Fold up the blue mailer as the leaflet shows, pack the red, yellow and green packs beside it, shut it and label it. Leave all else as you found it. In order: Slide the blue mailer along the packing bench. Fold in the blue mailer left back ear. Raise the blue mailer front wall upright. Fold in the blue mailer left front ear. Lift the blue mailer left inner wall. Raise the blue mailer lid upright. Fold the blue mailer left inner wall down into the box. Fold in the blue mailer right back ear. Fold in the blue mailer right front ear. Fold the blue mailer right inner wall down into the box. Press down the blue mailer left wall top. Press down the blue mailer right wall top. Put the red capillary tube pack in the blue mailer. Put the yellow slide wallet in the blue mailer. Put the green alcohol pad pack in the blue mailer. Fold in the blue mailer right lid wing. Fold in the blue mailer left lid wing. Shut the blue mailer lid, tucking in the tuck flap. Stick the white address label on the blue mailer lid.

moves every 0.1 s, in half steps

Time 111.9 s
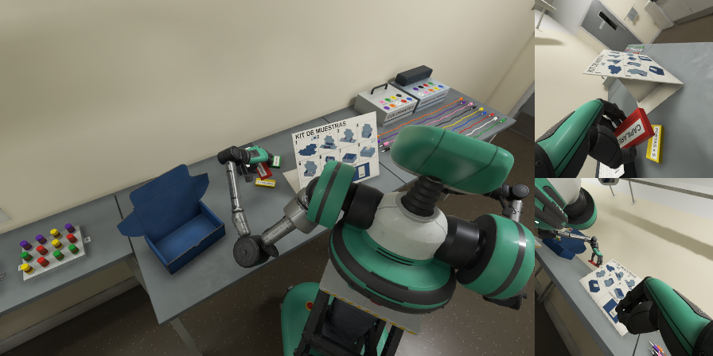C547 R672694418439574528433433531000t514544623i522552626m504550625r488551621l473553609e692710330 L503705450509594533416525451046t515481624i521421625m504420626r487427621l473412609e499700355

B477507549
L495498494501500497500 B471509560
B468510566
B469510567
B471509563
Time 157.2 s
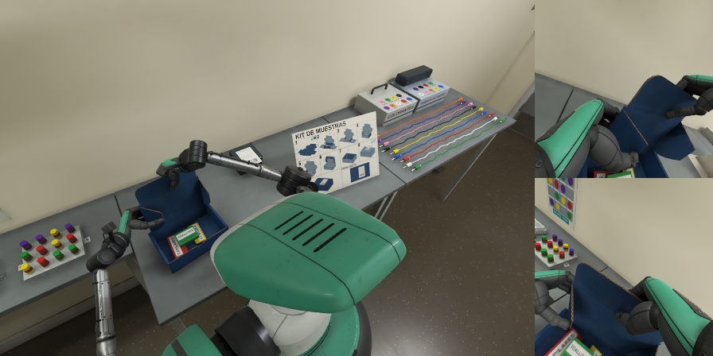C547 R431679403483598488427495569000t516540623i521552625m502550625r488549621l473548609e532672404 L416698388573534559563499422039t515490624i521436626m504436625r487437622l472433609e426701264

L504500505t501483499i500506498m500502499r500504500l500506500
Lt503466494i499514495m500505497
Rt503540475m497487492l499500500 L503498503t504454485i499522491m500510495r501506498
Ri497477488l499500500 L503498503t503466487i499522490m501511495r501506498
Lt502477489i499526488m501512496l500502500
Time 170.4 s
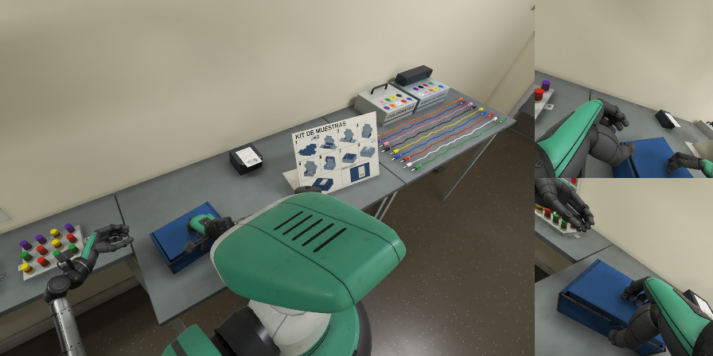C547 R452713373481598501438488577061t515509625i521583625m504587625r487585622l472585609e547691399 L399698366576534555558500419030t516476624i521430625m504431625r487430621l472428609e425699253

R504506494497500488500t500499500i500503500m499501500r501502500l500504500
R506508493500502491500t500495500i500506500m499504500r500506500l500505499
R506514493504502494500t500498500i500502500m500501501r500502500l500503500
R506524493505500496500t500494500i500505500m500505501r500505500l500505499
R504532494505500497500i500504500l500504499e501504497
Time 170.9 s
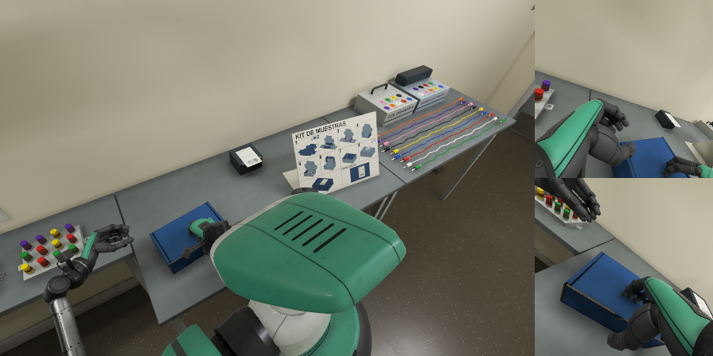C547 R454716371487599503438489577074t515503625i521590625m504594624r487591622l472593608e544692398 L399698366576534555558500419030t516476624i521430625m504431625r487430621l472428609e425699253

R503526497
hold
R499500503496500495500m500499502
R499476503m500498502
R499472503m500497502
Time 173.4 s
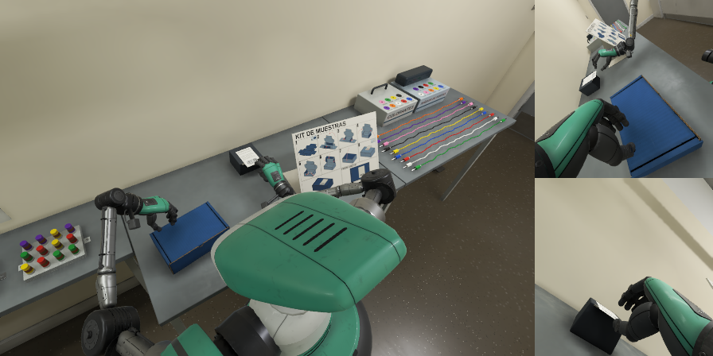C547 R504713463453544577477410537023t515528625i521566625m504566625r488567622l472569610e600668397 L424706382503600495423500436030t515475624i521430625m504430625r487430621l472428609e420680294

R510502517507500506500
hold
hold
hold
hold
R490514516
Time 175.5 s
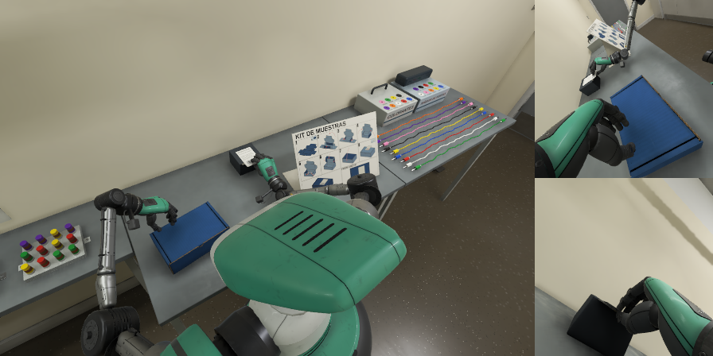C547 R497718475453542578478409536000t516542623i521554625m504555625r487553622l472552610e591676400 L424706382504600495424500435030t515475624i521430625m504430625r487430621l472428609e420680294

R501488497m501495498
R501472497i500491497
R503454497
R504442494
R506428493
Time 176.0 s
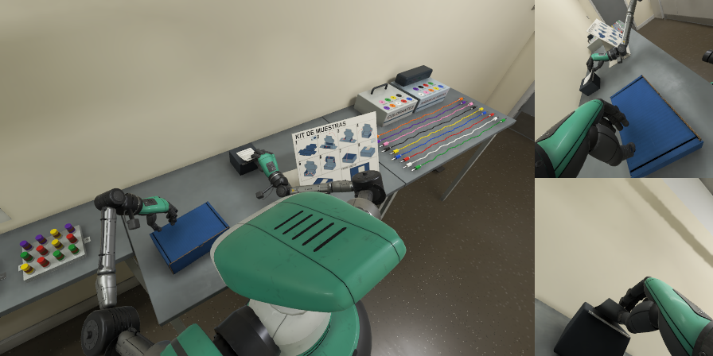C547 R498709474453542577478409536000t516544623i521554625m504554625r488548621l473551610e595671400 L424706382504600495424500435030t515475624i521430625m504430625r487430621l472428609e420680294

R508418490
R508412490
R508418488
R505450491
Rt501512495i499491496
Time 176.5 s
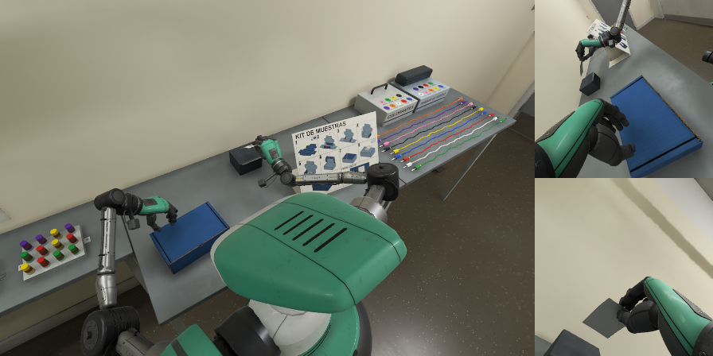C547 R500689471453542577478409536000t516544623i521554625m505554625r488548621l473551610e602661398 L424706382504600495424500435030t515475624i521430625m504430625r487430621l472428609e420680294

hold
hold
hold
hold
R474500453500498500500
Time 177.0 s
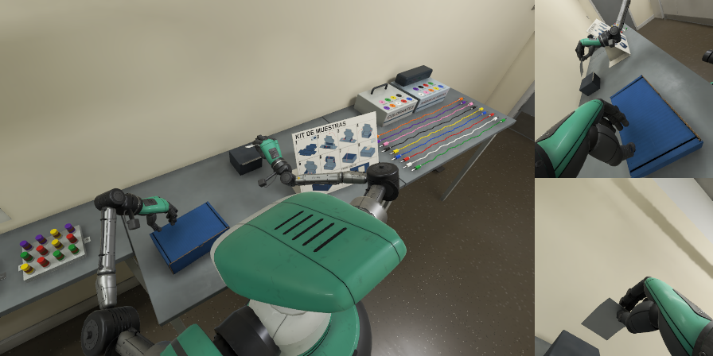C547 R500689471452542577478409536000t516544623i521554625m505554625r488548621l473551610e602661398 L424706382504600495424500435030t515475624i521430625m504430625r487430621l472428609e420680294

R447502405500496500500
R436502386500496500500
R436502386500496500500e471528513
R436502386500496500500
R437500388500496500500
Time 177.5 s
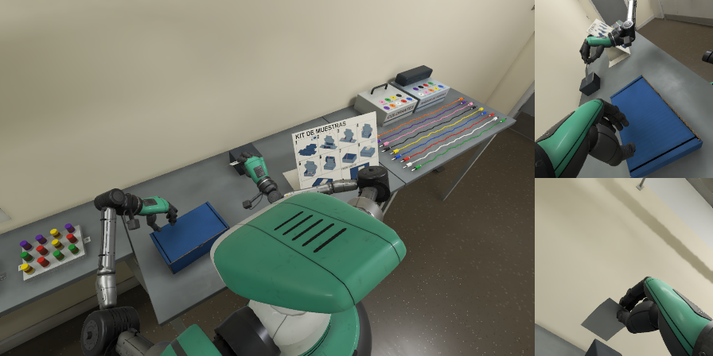C547 R484690443450542576477409535000t516544623i521554625m505554625r488548621l473551610e595668400 L424706382504600495424500435030t515475624i521430625m504430625r487430621l472428609e420680294

R437502388500494500500
R437502388
R436504386501494502500
R436502386e419564496
R437502388500494500500e410560491
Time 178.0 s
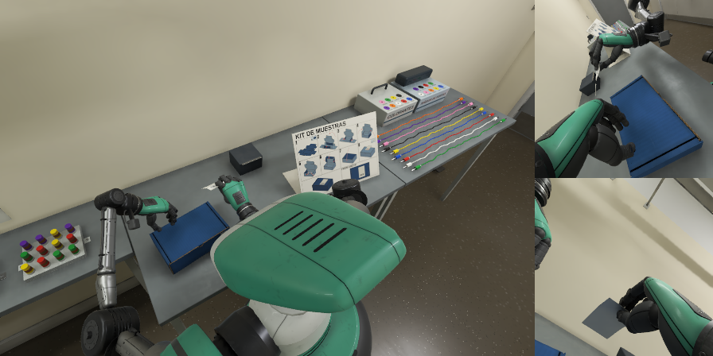C547 R466691413447542573476409534000t516544623i521554625m505554625r488548621l473551610e577686401 L424706382504600495424500435030t515475624i521430625m504430625r487430621l472428609e420680294

R437502388e406560482
R439502387502494499500e402560470
R441504393e407552461
R458530423500496500500e438540465
R478552457e472526473
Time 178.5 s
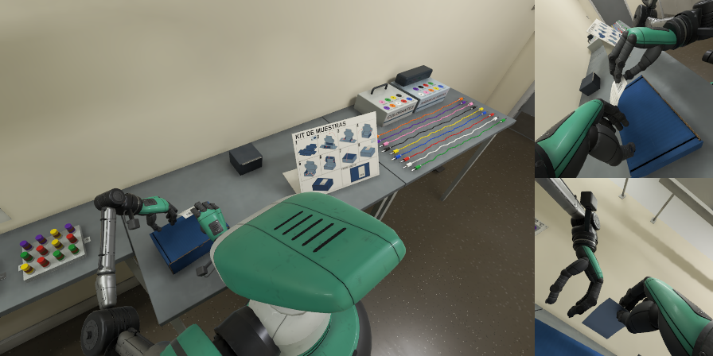C547 R451694386444542572474409533000t516544623i521554625m505554625r488548621l473551610e554700393 L424706382504600495424500435030t515475624i521430625m504430625r487430621l472428609e420680294

R496556482e497516484
R505544491
R509536491
R511536486
R509534487
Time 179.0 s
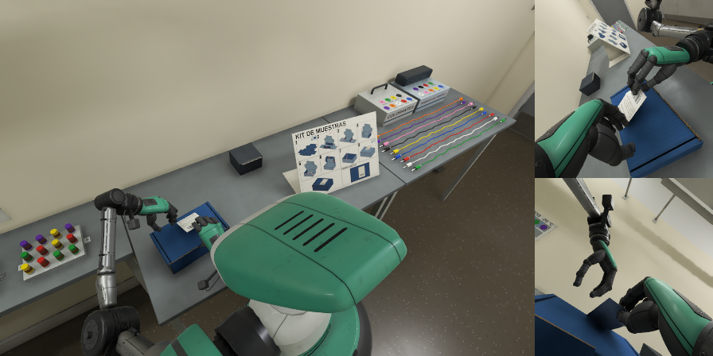C547 R452706382444542571474409533000t516544623i521554625m505554625r488548621l473551610e554704390 L424706382504600495424500435030t515475624i521430625m504430625r487430621l472428609e420680293

R508534490
R506522495
hold
R500500500
hold
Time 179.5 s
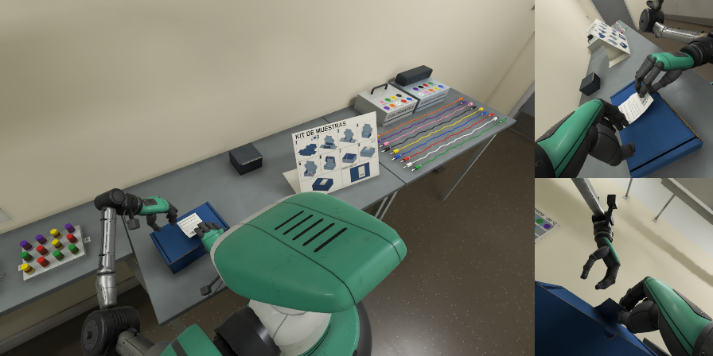C547 R453711380444542571474409533000t516544623i521554625m505554625r488548621l473551610e555705388 L424706382504600495424500435030t515475624i521430625m504430625r487430621l472428609e420680293

L505500502t500497500i500503500m500503500r500502500l500503500
L531508523501500502500t500495500i500505500m500505500r500504500l500505500
Rt502511496i499490496m500495498 L560516543503498501500t500499500i500501500m499500500r500505500
L573520552t500490498i500505499m500502499
L567524549t499499500i500502500m500502500r500501500e521504532
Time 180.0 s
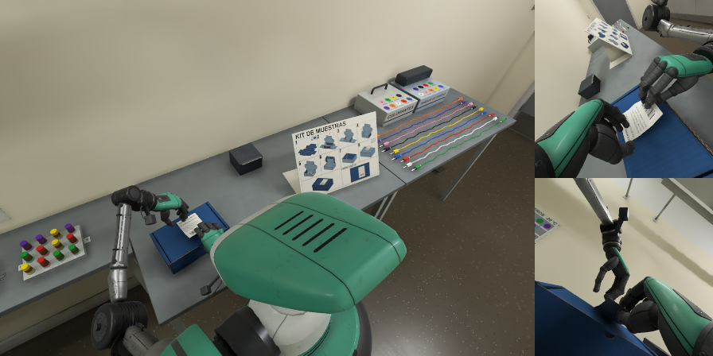C547 R453711380444542571474409533000t516543623i521554625m504554625r488548621l473551610e555705388 L435709389504600496424500435022t516471624i521434625m504433625r488435621l472433609e424682299

L541534532501498502500t500494498i500504499e515508517
L517540512t501487496i500507498m500504499
L503532501t500503501i500499500m500501500
L499522498m500499500
L497514499m500498501
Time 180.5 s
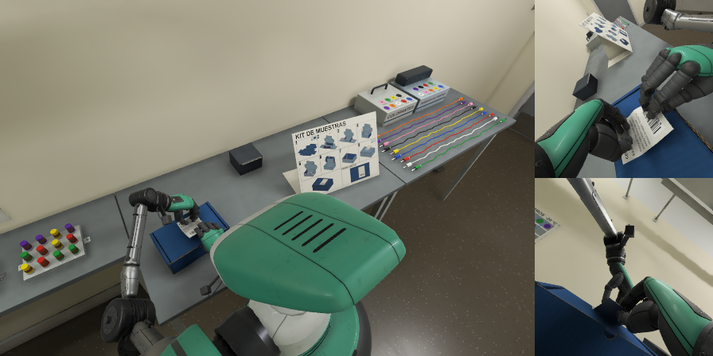C547 R453711380444542571474409533000t516543623i521553625m504554625r488548621l473551610e555706388 L440717393503600497425500434013t516465623i521437625m504438624r488435621l472433609e427684301

L497518497
L495524498t499507502i500498501m500497502
L494528496t499508502m500496502
L494528496497500499500t499509502
Lt498510502m499495503
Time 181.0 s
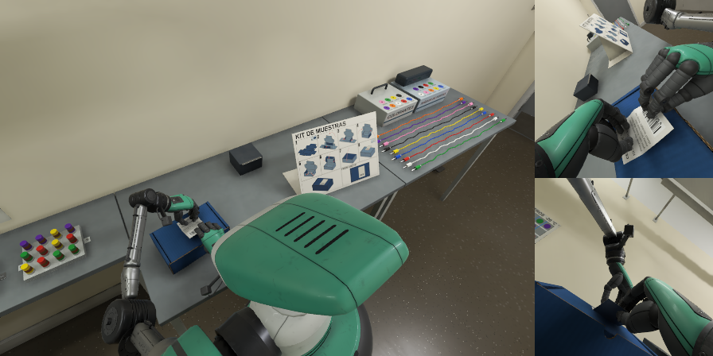C547 R453711380444542571474409533000t516543624i521553625m504554625r488548621l473551610e555706388 L440717393503600498425501434013t516465623i521437625m504438624r488435621l472433609e427684300

Lt498512502i500497501
Lm499494503
Rt500509496i500493497m500496498 Lt498513502
Rt500503499i500498499m500499499 Lt498514503m499493504
Rt500499500i500501500m500501500r500501500 Lt498515503i500495502m500492504
Rt500499500i500501500m500502500r500502500l500502500
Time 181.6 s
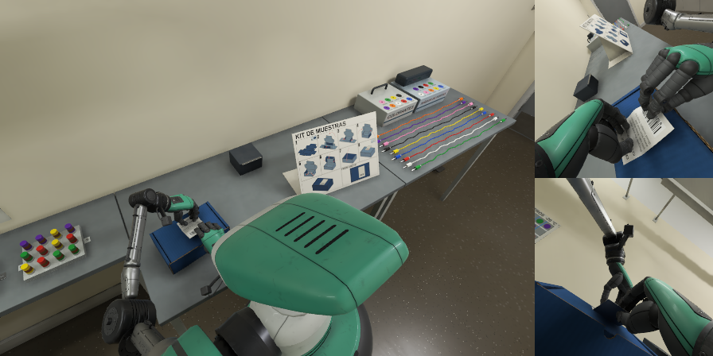C547 R453711380444542571474409533000t516542624i521554625m504554625r488548621l473551610e555706388 L441716393504600498425501434016t515468623i521437625m504438624r488435621l472433609e427684300

Rt500498500i500502500m500502500r500503500l500503500 Lt498515503m500491504
Rt500498500i500503500m500503500r500503500l500504500
Rt500494500i500506500m500505500r500507500l500505500 Lm500491503
Rt500493500m500505500r500510501l500508500 Lt499513502i501496500m499491503
Rt499493500 Li501497500m499491503
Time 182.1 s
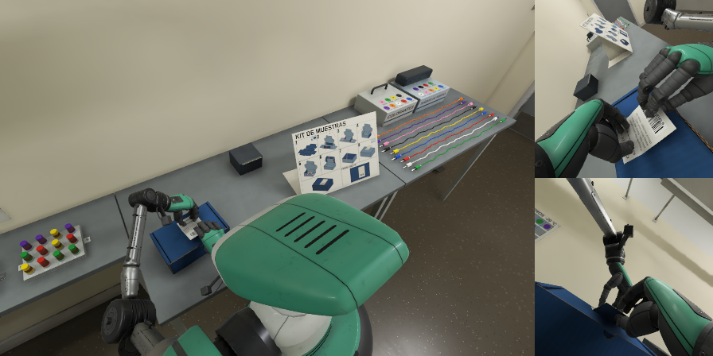C547 R453711380444542571474409533011t516534624i521560625m504560625r488557621l473558610e555706388 L440716393503600498425501434021t514472625i521434626m504437625r488435621l472433609e427684301

Rl500506500 Lm499491503
Rt499498500i500501501r499502500 Lt500510501i500502499
R502502499 Lt500508501i499503499m500491503
R503502497 Lt501506500
R503500497 Lt501504501
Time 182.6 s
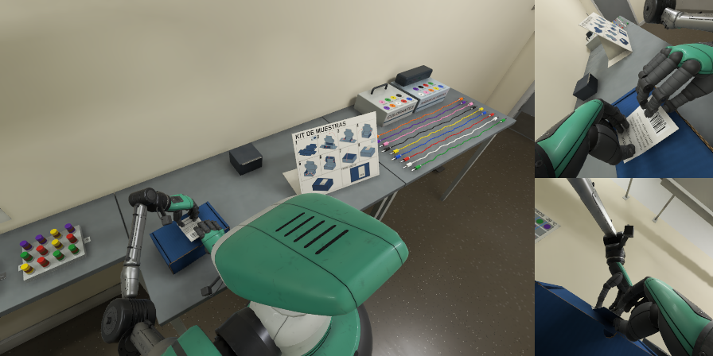C547 R453711380444542572474409533017t516529625i521561626m504561625r487562622l473564610e555706388 L440716393502600497425500434027t514478625i521435625m504436625r488435621l472433609e427684301

Rt499502499 Lt501502500i500501500m499490503
Rt499503499 Lt501494499i500502500m500498501
Rt498503499 Lt502487497i500504499m500501500
Rt498503499 Lt502481496i500507498m500504499
R502500499 Lt502479495i500507498
